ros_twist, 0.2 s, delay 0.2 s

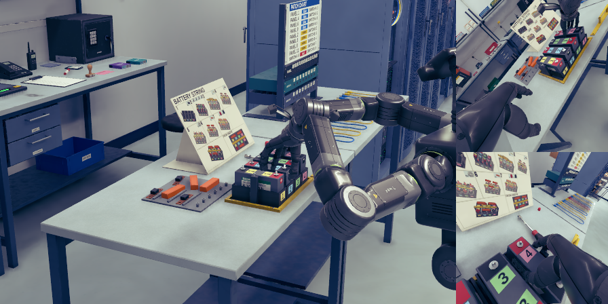R 646 23 94, 23 20 -95, 61 -79 -1, 63, tips 12 26 125, 22 93 127, 4 115 124, -13 111 121, -34 69 111. L 367 369 197, 1 -1 -100, -98 18 -2, 76, tips 10 -18 125, 21 -102 125, 4 -115 124, -13 -111 121, -28 -80 109. Base. Camera -605 1686 792, 63 -71 -31, -74 -67 0

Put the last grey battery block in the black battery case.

right_twist: {linear: {x: 0.000, y: 0.000, z: -0.004}, angular: {x: 0.00, y: 0.00, z: 0.00}}
right_gripper: {position: 0.048}
right_thumb: {thumb_x: 0.000, thumb_y: 0.000, thumb_z: 0.000}
right_index: {index_x: 0.000, index_y: 0.000, index_z: 0.000}
right_middle: {middle_x: 0.000, middle_y: 0.000, middle_z: 0.000}
right_ring: {ring_x: 0.000, ring_y: 0.000, ring_z: 0.000}
right_little: {little_x: 0.000, little_y: 0.000, little_z: 0.000}
left_twist: {linear: {x: 0.000, y: 0.000, z: 0.000}, angular: {x: 0.00, y: 0.00, z: 0.00}}
left_gripper: {position: 0.076}
left_thumb: {thumb_x: 0.000, thumb_y: 0.000, thumb_z: 0.000}
left_index: {index_x: 0.000, index_y: 0.000, index_z: 0.000}
left_middle: {middle_x: 0.000, middle_y: 0.000, middle_z: 0.000}
left_ring: {ring_x: 0.000, ring_y: 0.000, ring_z: 0.000}
left_little: {little_x: 0.000, little_y: 0.000, little_z: 0.000}
cmd_vel: {linear: {x: 0.000, y: 0.000}, angular: {z: 0.00}}
